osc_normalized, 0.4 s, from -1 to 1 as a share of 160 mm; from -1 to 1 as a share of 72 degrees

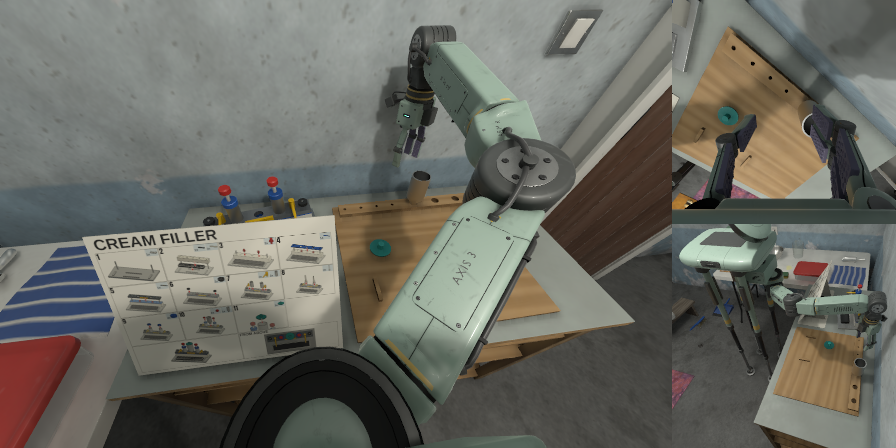R 793 -275 995, 0 1 -100, 64 -77 -1, 70. Base. Head -7 47. Camera 235 -10 1341, 68 -9 -73, -13 -99 0

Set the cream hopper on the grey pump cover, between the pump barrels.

[0.030, -0.325, -0.027, -0.002, 0.000, -0.106, -0.16, 0.000, 0.000, 0.000, 0.000, 0.000]
